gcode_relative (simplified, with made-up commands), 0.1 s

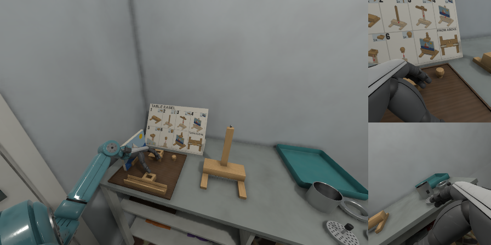R 412 -289 84, 34 90 -27, 94 -32 9, 96, tips 15 -12 123, 21 106 124, 4 106 125. L 467 473 66, 24 -60 -76, -93 -37 1, 84, tips 15 3 124, 21 -96 126, 4 -96 125. Base. Head 38 26. Camera 187 57 535, 71 55 -44, 61 -79 0

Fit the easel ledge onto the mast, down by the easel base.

T2 G91 G1 X0.0 Y0.0 Z0.0 A0.0 B0.0 C0.0 S83.4
